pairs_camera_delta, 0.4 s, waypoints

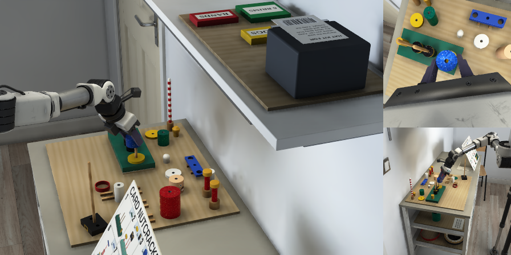R -175 32 1889, 33 58 75, 75 32 -58, 45. Base. Camera 1044, -1 -88 -48

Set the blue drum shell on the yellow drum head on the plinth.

position x=+4 y=+0 z=+4 rotation rx=+0.0 ry=+0.8 rz=+0.3 grip=-3 | base forward=+0 left=+0 turn_left=+0.0
